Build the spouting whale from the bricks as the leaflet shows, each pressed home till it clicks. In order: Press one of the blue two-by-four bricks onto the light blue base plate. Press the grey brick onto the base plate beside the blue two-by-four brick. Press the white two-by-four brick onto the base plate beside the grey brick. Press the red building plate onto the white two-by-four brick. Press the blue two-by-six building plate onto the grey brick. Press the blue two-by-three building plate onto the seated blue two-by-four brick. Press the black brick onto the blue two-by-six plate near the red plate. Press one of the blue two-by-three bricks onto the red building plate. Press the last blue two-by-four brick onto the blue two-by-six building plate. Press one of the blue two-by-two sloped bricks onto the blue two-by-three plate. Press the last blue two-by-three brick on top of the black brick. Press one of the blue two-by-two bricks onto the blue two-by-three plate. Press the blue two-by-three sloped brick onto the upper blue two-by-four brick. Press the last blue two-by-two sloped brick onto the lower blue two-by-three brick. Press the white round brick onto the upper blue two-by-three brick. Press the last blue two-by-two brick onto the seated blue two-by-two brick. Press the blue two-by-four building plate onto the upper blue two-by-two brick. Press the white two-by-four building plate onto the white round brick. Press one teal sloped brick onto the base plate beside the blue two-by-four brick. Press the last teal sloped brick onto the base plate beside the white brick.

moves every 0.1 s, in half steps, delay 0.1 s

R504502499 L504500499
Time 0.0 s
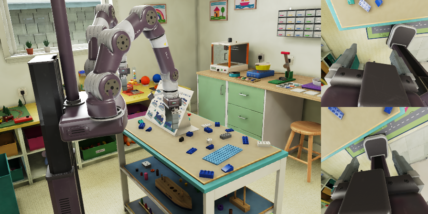C518 R509619557500600501525501403094e488501534 L439604676500600500526500404094e434494633

R504506499 L504506499
R502520499e493512498 L502518499e493514498
R502536499e491528498 L502534499e493530496
R504548499e494540500 L504546499e493542498
R504552499e496542501 L504552499e494544502
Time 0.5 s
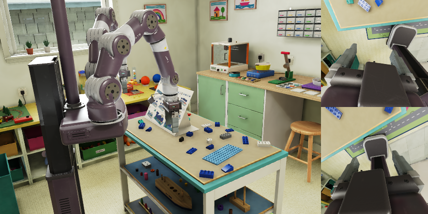C518 R509626557501600501525500403094e488507535 L439610677500600499526499404094e434500633

R504550499e496542501 L503550497e494542500
R502546499e494538500 L501546498e493540498
R502544499e493536498 L502542499e493538496
R501542498e493536498 L504540499e495538495
R504542499e493534496 L504540499e495538495
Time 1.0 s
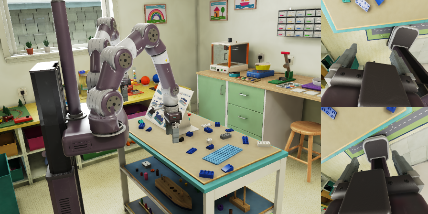C518 R509638557501600501525500403094e489519535 L439623676500600499526499404094e434512634

R504534499e490530492 L504534499e494534491
R504520499e487518491 L502520499e493522489
hold
hold
R502504499
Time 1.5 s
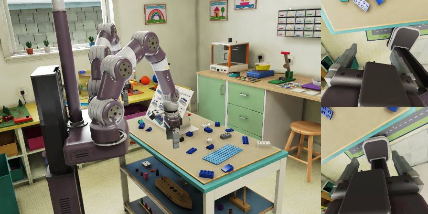C518 R509642557501600501525500403094e488524534 L439627676500600500526500404094e434517633

hold
hold
L507510504500496500500
L516524514500492500500
L528542528500474500500
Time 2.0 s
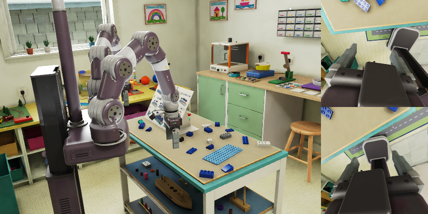C518 R509642557501600501525500403094e488524534 L440629678500600499529499404094e435519635

L539560543500450500500
L545572550502434499500
L547576552502428499460
L547576552502426499460
L547576552502426499464
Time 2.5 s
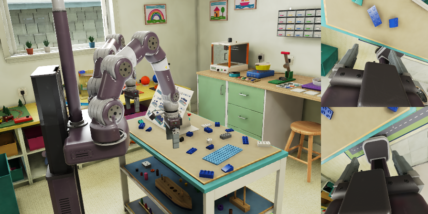C518 R509642557501600501525500403094e488524534 L451648691500600499576500435055e442536650

L547576552502428499500
L545578550502430499500
L535572538502446499500
L523556523502470499500
L511534511
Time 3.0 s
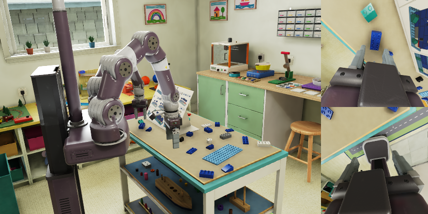C518 R509643557501600501525500403094e488524534 L460666702499600499598500482049e449556659

L505514505
hold
L502502499502500499500
hold
hold
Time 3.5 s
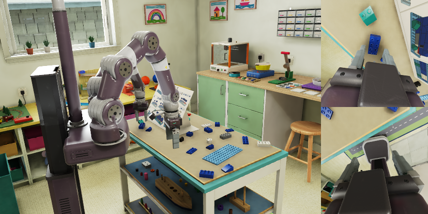C518 R509642557501600501525500403094e488524534 L460668702500600500598500483049e449558659

L502506499
L501514498
L499528498
L499540498500498500500
L500542500
